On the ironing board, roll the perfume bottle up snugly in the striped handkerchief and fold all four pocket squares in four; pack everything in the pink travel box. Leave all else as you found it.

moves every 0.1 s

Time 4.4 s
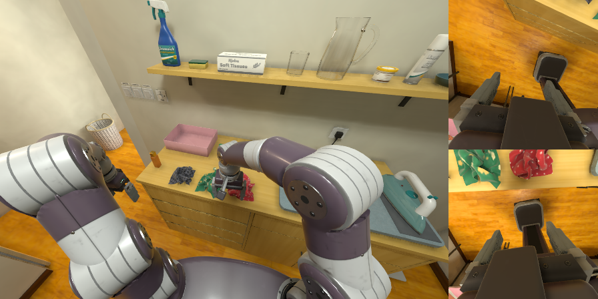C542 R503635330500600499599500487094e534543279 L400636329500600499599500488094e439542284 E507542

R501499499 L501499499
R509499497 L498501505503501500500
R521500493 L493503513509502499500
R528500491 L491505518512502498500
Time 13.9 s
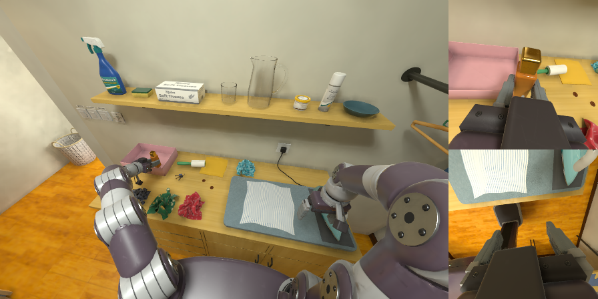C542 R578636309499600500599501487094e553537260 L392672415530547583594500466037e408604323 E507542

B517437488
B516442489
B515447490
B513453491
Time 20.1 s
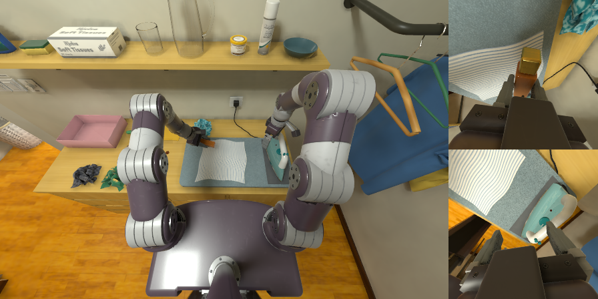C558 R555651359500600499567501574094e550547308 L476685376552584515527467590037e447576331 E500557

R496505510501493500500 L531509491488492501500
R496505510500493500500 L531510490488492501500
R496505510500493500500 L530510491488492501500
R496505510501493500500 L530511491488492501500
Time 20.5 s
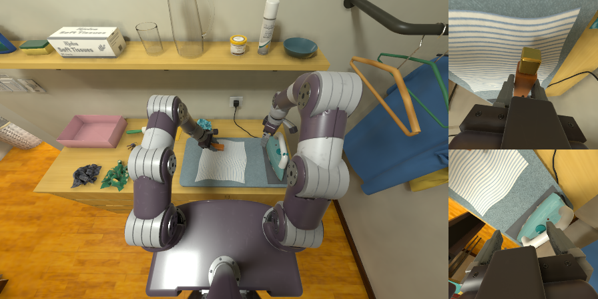C558 R553654363500600499559501581094e550550312 L489689373549587506516484597037e457579333 E500557

R496506511501493500500 L531511490488491501500
R496505510500493500500 L529510491489492500500
R497502505500495500500 L517506494493495500500
L506501498
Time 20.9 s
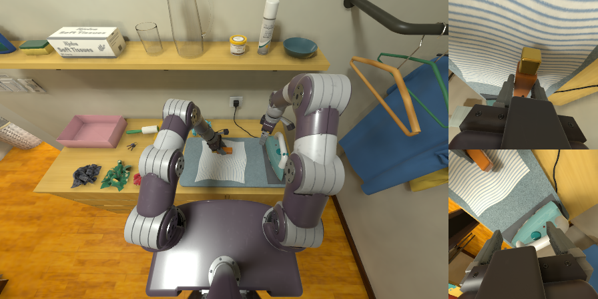C558 R551656368500600499551501586094e549553315 L500694370547588497506500600037e465584334 E500557

R499499498 L500498498
hold
hold
hold
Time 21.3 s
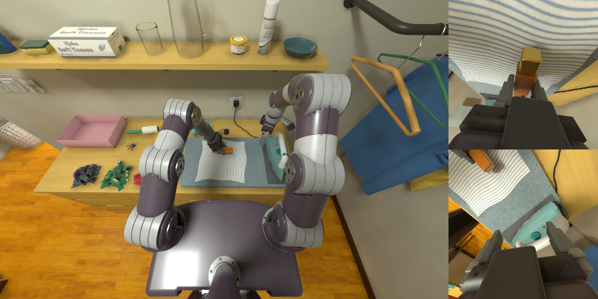C558 R551656368500600500550500586094e549553315 L500694370547588498505500600037e465584335 E500557

L499499500
R499499499 L498500500
hold
hold
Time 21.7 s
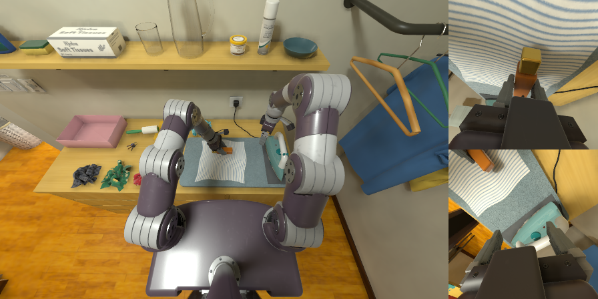C558 R551656368500600500550500586094e549553315 L500694370547588497505500600037e465584335 E500557

hold
L500501498
L500505498
L499507499
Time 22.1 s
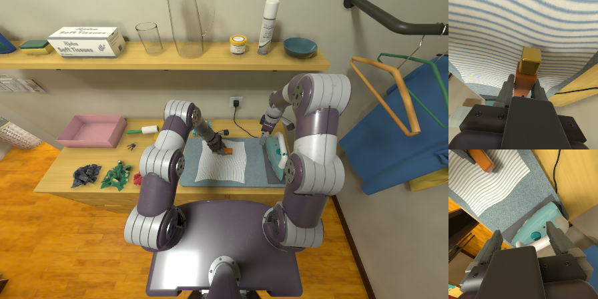C558 R551656368500600500550500586094e549553315 L500696370547588497506500600037e465585335 E500557

L499506499
L499506498
L500506498
L500506499
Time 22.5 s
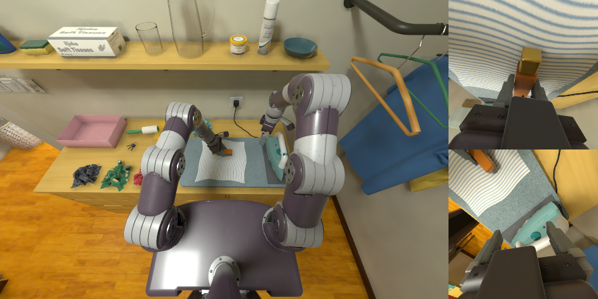C558 R551656368500600500550500586094e549553315 L500699369547588497505500600037e465588336 E500557

L500506499
hold
hold
hold
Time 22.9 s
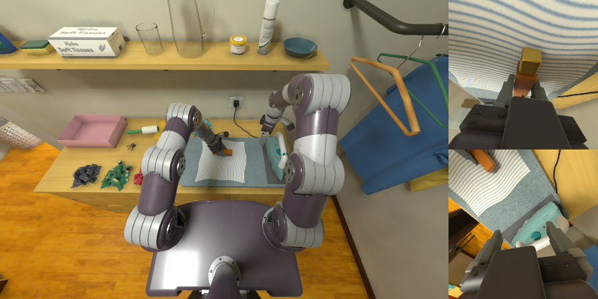C558 R551656368500600500550500586094e549553316 L500700370547588498505500600037e465589336 E500557

hold
L500504497
L500506497
L500509497
L500499499
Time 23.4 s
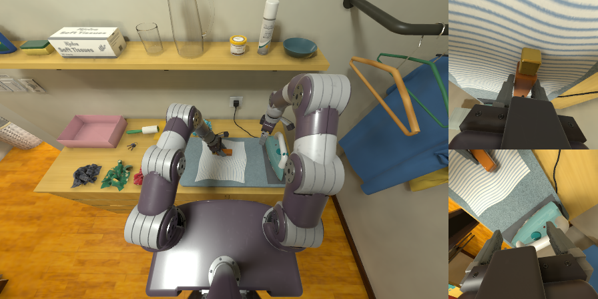C558 R551656368500600500550500586094e549553316 L500700370547588497506500600038e465590337 E500557

L500498497
hold
hold
hold
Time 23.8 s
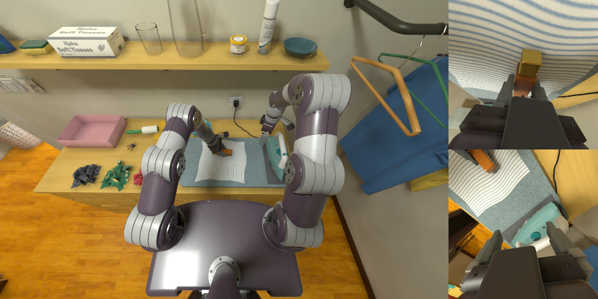C558 R551656368500600500550501586094e549553315 L500700370547588497505500600038e465589336 E500557

hold
L500496496
L500495495
L499496491
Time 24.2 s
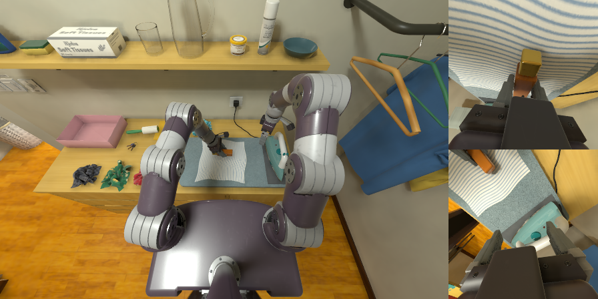C558 R551656368500600500550500586094e549553315 L500699368547588498505500600038e465588335 E500557

L498498488
L499499490
L499500493
L500502496
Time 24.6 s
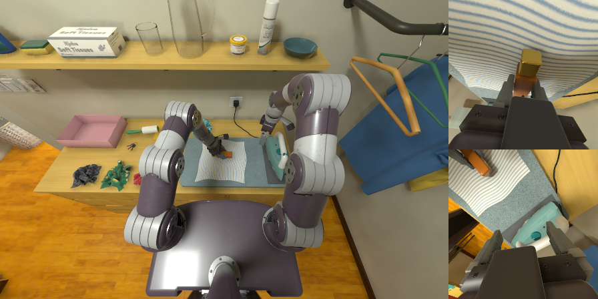C558 R551656368500600500550500586094e549553315 L499699365547588498505500600038e465586335 E500557

L500502498
L500501499
hold
hold
hold
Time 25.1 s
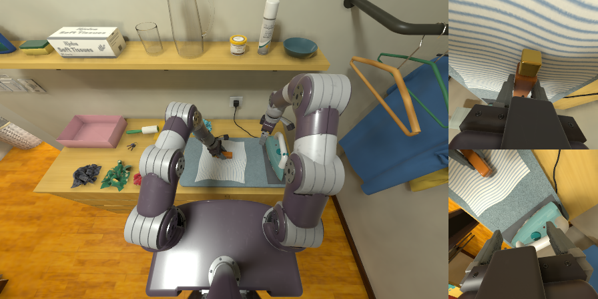C558 R551656368500600500550500586094e549553315 L500700365547588497505500600038e465587335 E500557

L499499499500499500518
hold
hold
hold
L499498499
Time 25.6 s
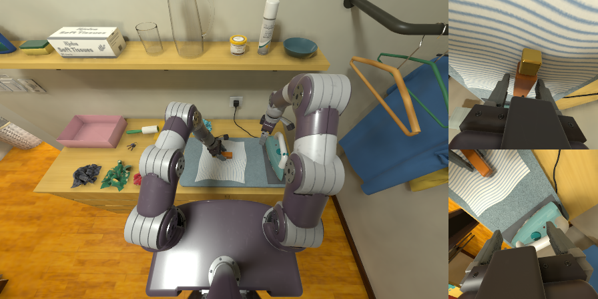C558 R551656368500600500550500586094e549553315 L499700365547588498505500600056e465587335 E500557

L498495499
L495491499
L492487499
L490483499
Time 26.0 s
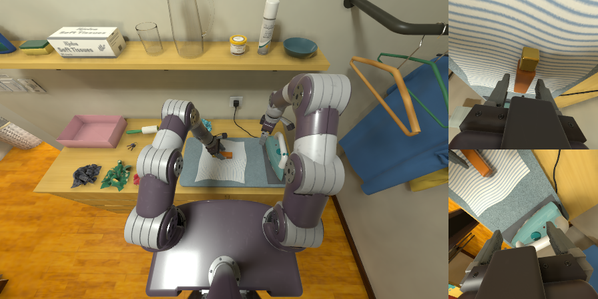C558 R551656368500600500550500586094e549553315 L497695365547588498505500600056e464584334 E500557

L488478500
L490482500
L495491499
hold
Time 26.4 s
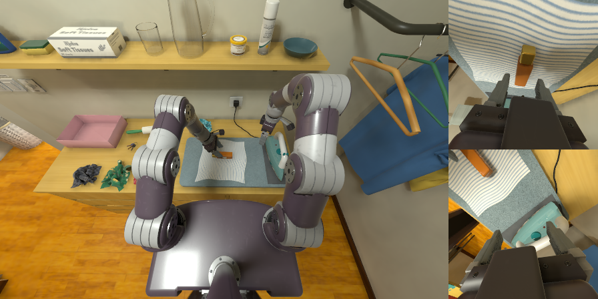C558 R551656368500600500550500586094e549553315 L494690366547588498505500600056e461578333 E500557

L499499499
hold
R495504503500498500460 L495497502500500501474
R486514511500494500460 L486493508500500505500
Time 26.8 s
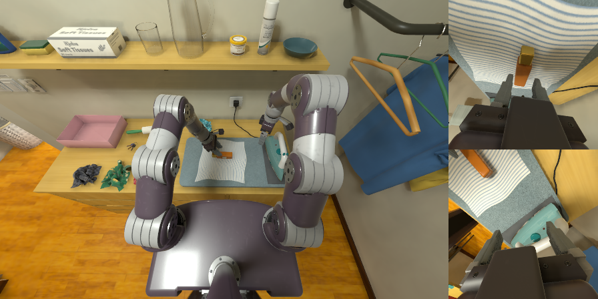C558 R550658369500600499549501587081e548553316 L492689367546589498505500600030e460578333 E500557

R479521517500492500460 L480491513500500507500
R477523519501491500465 L478492515500500508500
R479522518501490500500 L479494515500500509500
R480522516501490500500 L481495514501500509500
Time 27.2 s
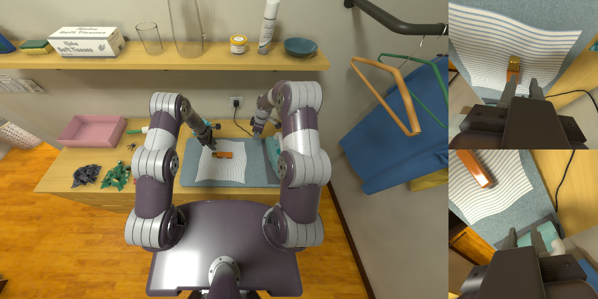C558 R541668377500600499536501593030e544563324 L484686373535594498505501600030e459576332 E500557

R481522514501491500500 L483497513501500509500
R483522512501491500500 L484498513501500509500
R483522512501490500500 L485500513500500509500
R484522511501490500500 L486502514500500509500
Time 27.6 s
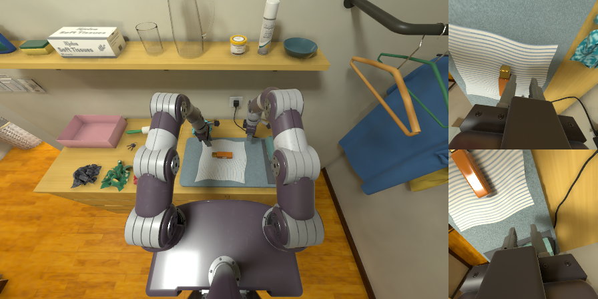C558 R533677383500600499523501597030e540572330 L477686379523597498505501600030e458578334 E500557

R485523509501491501500 L487505513501500509500
R487523507501493501500 L488507513501500508500
R487522506501494500500 L489510512501500508500
R488521506501494500500 L490512512501500509500
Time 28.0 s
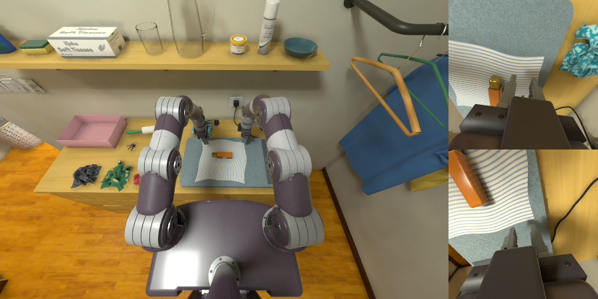C558 R528688386500600500512500599030e536582334 L472690385512599499505500600030e459583336 E500557

R489522505501494500500 L491514513501500509500
R490523504501493500500 L491517513500500509500
R492517502500495500500 L494514509501500507500
R497507500 L498506504
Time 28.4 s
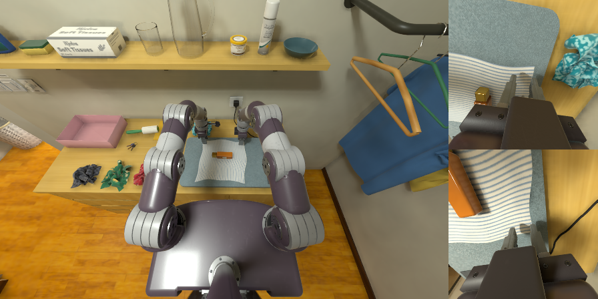C558 R524696388500600499504501600030e533591336 L469696390501600500505500600030e461592338 E500557

hold
L500499498500500500500
hold
hold
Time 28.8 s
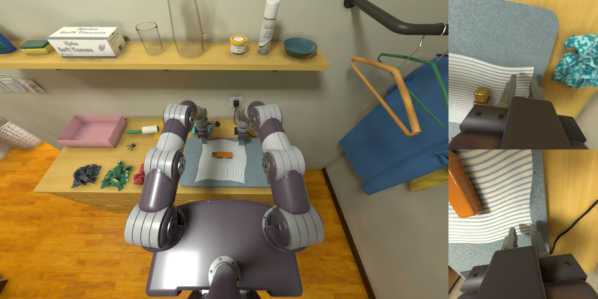C558 R524696388500600500505500600030e533592337 L469696391501600500505500600030e461592339 E500557

R500503500 L500503499
R500507500 L500506498
R500508499 L500508498
R500507499501499501500 L501507499
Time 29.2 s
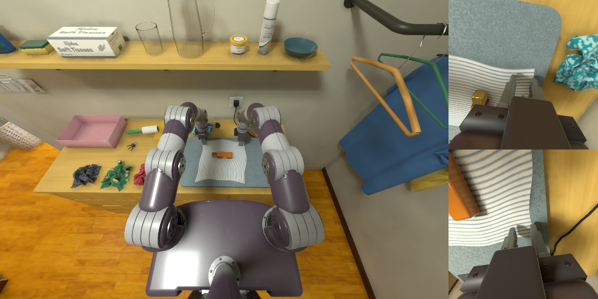C558 R524699388500600500504500600030e533594337 L469699390501600499505501600030e461594339 E500557

R500507499 L501507499
R500507499 L500507498500500501500
R500504499
L500500499
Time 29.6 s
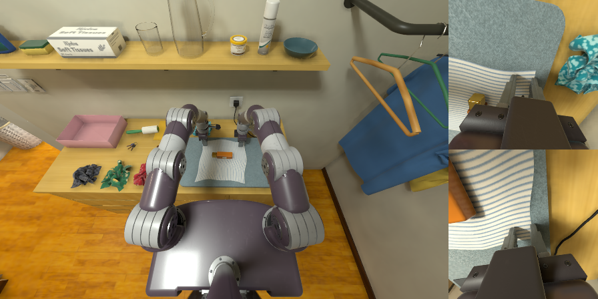C558 R524702388499600500504500600030e533596338 L469702390500600499505501600030e462597339 E500557

L500499499
hold
R500499499
R500500499 L500500499
R500501499 L500502499
L500502499
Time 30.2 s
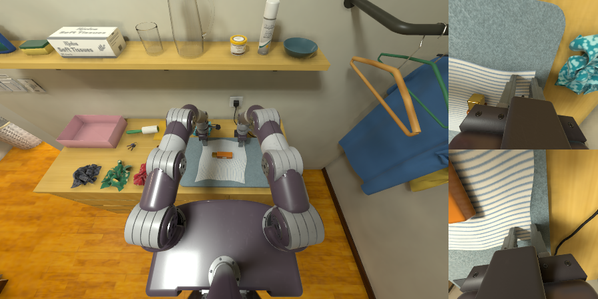C558 R524702388499600500504500600030e533596338 L469702390500600499505501600030e462597340 E500557

R500500499 L500502499
R500500499 L500502499
R500501498500500500494 L500502498501500500494
L500503497
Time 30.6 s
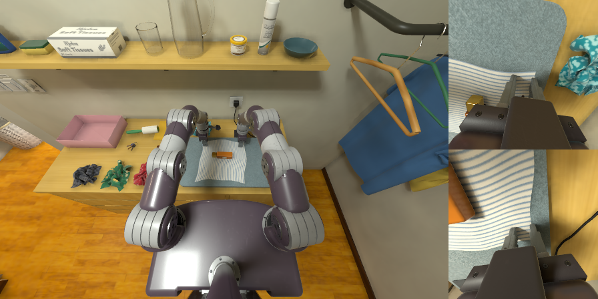C558 R524702388499600500504500600024e533597338 L469703390500600500505500600027e462598340 E500557

R500500497500500500494 L500503496500500500490
R500500497 L500502496
R500500496500500500494 L500502496500500500494
R500500496 L500502495
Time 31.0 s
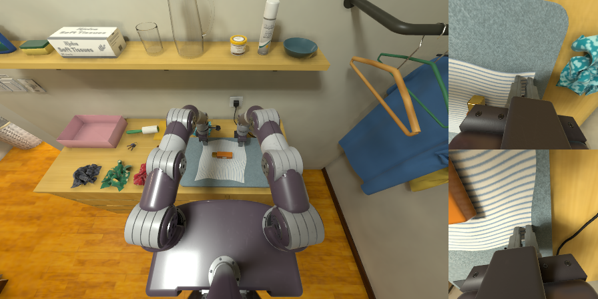C558 R524703387499600500504500600012e533596338 L469703390500600500505500600012e462597340 E500557

R500501496500500500496 L500502495500500500496
R500501496 L500502494
R500501496500500500495 L500502495499500500495
R500501495 L500502494
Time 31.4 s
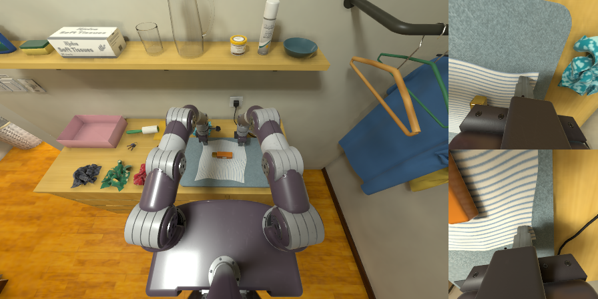C558 R524703386499600501504499600000e533596338 L469703389500600500505500600000e462596340 E500557

R500502495 L500502495
hold
L500503496
hold
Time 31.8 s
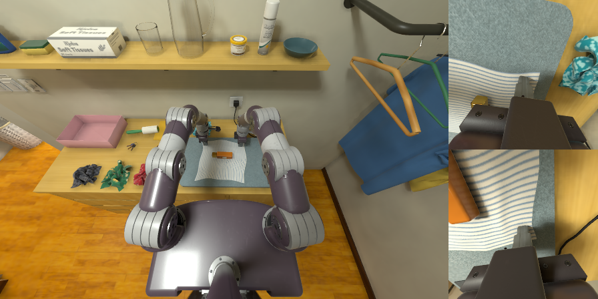C558 R524703386500600501504499600000e533595338 L469703388500600500505500600000e462596339 E500557

hold
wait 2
R500496497 L500497496
R500491497500502500540 L500492496500499500540
R500490499500508500540 L500491498500493500540
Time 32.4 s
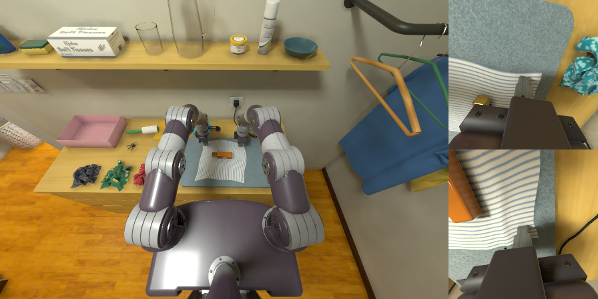C558 R524701385500600501505499600008e533593337 L469702387500600500504500600005e462594339 E500557

R500494498500514500540 L500493498500486500540
R499496499500517500523 L501496498500483500526
R499497498500518500500 L502497498500482500500
R498498498500518500500 L502498498500482500500
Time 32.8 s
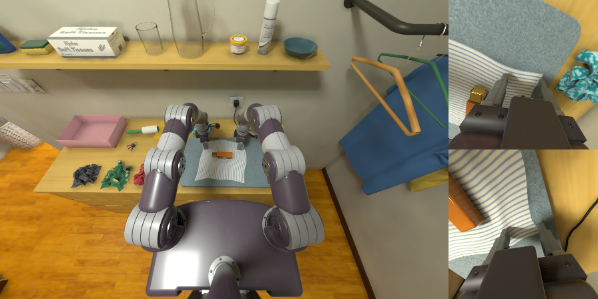C558 R524700385500600500528500596062e533592337 L469700387500600500481500598062e462593338 E500557

R498498498500518500500 L502498498500483500500
R498498497500518500500 L502498497500483499500
R498498497500517500500 L502498497500483499500
R498499497500517500500 L502498497500483500500
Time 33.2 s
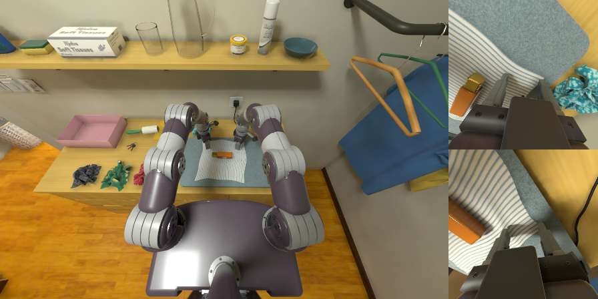C558 R523699384500600500552500585062e532591336 L470700386501600500456501590062e462592338 E500557

R499499498500518500500 L502499497500483500500
R499499498500518500500 L501499498500483500500
R500499498500516500500 L501499498500484500500
R500501498500510500500 L500501498500490500500
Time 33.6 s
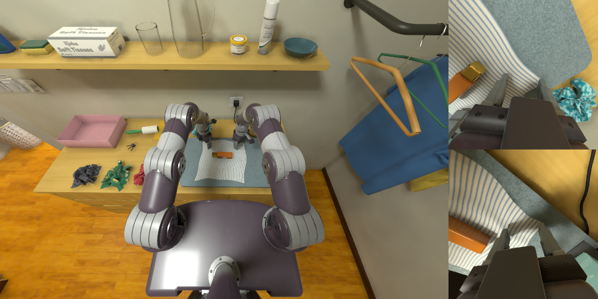C558 R522699384500600500573500569062e532591336 L471699386500600500435501576062e463592338 E500557

R500503499 L500503499
R500506499 L500506499
R500507499 L500507499
L500504499
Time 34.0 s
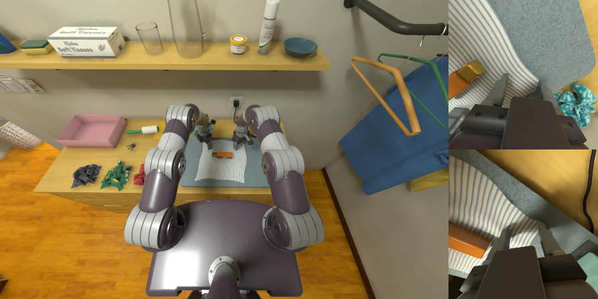C558 R522702384500600500575500567062e532593337 L471702386500600499433501574062e463594338 E500557

R500501499500500500500
hold
hold
L500500499
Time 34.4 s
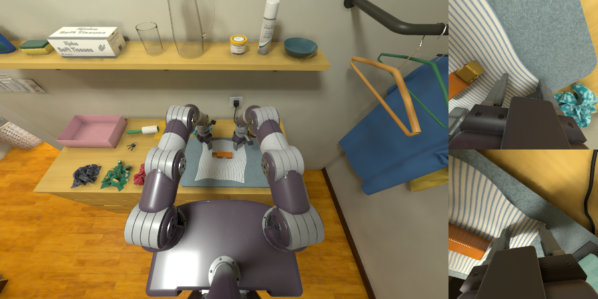C558 R522702384500600500575500567062e532594337 L471702386500600500433501574062e463594339 E500557

R500500499 L500501499
R500502499 L500502499
R500502499 L500502499
R500502499 L500503499
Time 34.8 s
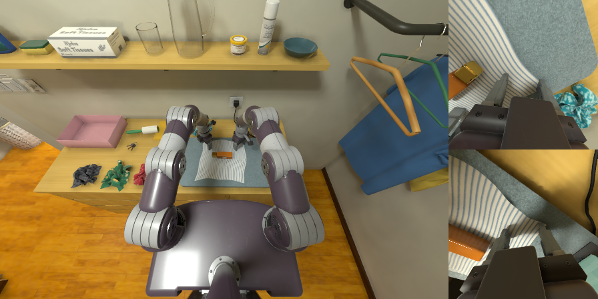C558 R522703384500600500575500567062e532595337 L471703386500600500433500574062e463595339 E500557

R500502499
R500503499500500500494 L500503498500500500494
hold
hold
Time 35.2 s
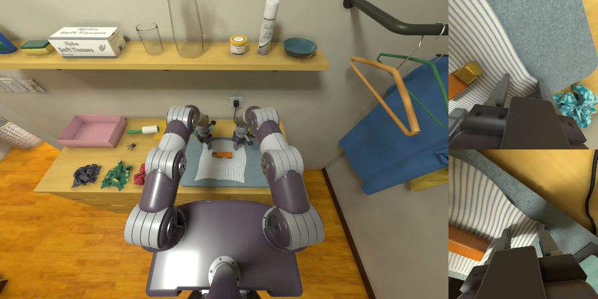C558 R522703385500600500575500567057e532595338 L471703387500600500433500574057e463595339 E500557

R501502499 L500503499
R501502499500500500493 L500503499499500500493
hold
R500502499500500499493 L500503498500500500493
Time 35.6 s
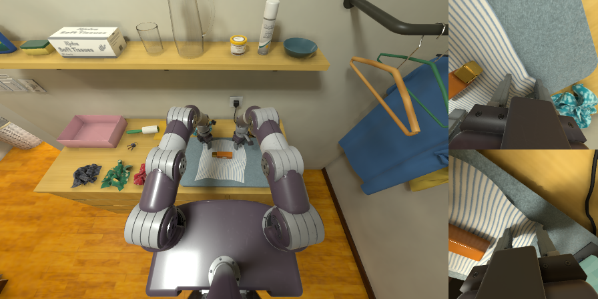C558 R522703384500600500575500567044e532595338 L471703387500600500433500574044e463595339 E500557

hold
R500502499500500500493 L500503498499500500493
hold
R501502499500500500493 L500503498500500500493
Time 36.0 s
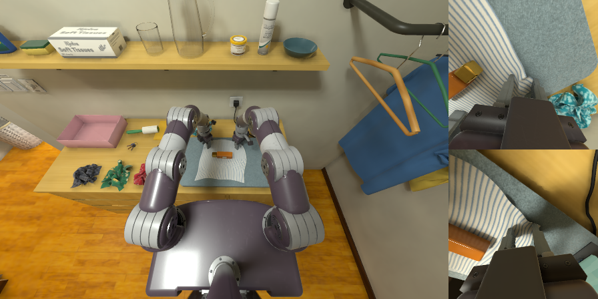C558 R522703384500600500575500567032e532595338 L471703387500600500433500574031e463595339 E500557

hold
R501502499500500500493 L500503498500501500493
hold
R500502498500500500493 L500503498499500500493
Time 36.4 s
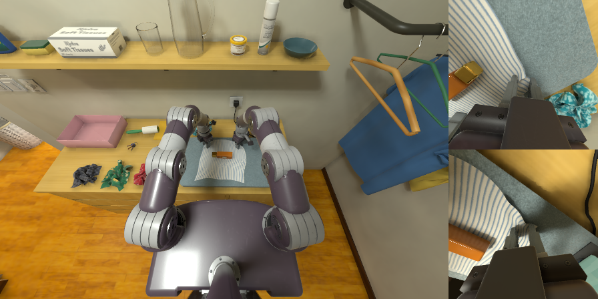C558 R522703385500600500574500567019e532595338 L471703387500600500433500574020e463595339 E500557

hold
R500503498499500500493 L500503498500500500492
hold
R500502498500500500495 L499503498500500500495
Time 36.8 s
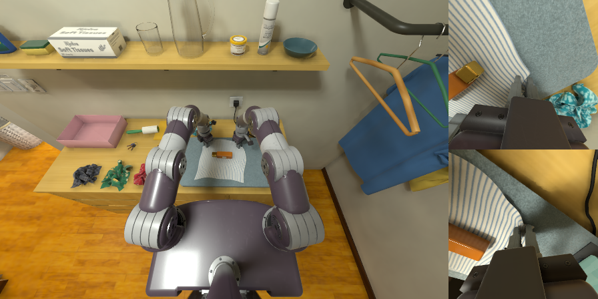C558 R522703385500600500574500567007e532595338 L471703386500600500433500574008e463595339 E500557

hold
R500503498500500500495
hold
hold
R500502498
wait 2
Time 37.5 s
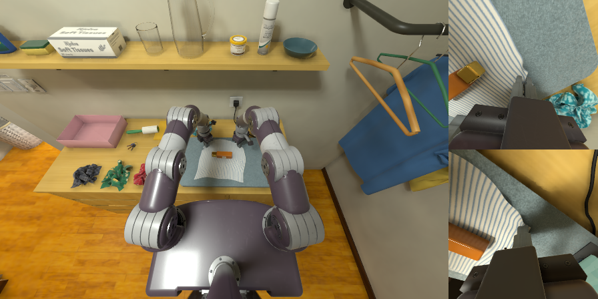C558 R522703384500600500574500567000e532595338 L471703386500600500433500574007e463595339 E500557

R500503498
hold
hold
R500502498
hold
R500503498
hold
hold
hold
R500502498
hold
hold
R500503498
hold
hold
hold
R500502498
hold
hold
R500503498
hold
hold
hold
R500502498
hold
R500503498
hold
hold
hold
hold
R500502498
hold
R500503498
hold
hold
hold
hold
hold
hold
R500502498
hold
R500503498
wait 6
R500494499
R500489498499502500540
R499489499500507500540
